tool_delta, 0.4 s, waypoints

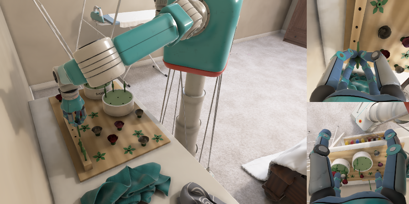R 47 379 1070, 0 100 -1, -37 -1 -93, 126, tips 0 -73 123, 72 0 123, 0 72 123, -72 0 123. L -287 565 642, -1 100 0, 4 0 100, 7, tips 0 10 123, 10 0 123, 0 -10 123, -10 0 123. Base. Camera 723, 2 58 82, 100 -4 0

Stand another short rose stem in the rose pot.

R500500500 L450649468500500499493t500489494i484500491m500517490r515500491 B500500500
